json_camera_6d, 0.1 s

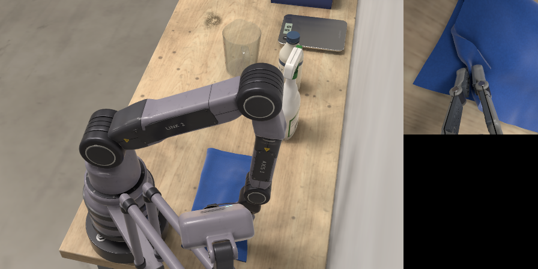R 73 238 1376, -25 62 75, -50 -74 45, 4. Camera 1213, -4 -67 -74
{"arm": {"position": [0.073, 0.238, 1.376], "rotation": [-0.828, 0.264, -0.495, -0.503, -0.740, 0.447], "gripper": 0.004}}

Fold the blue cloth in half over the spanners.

{"arm": {"position": [0.079, 0.243, 1.373], "rotation": [-0.829, 0.262, -0.494, -0.501, -0.741, 0.447], "gripper": 0.000}}
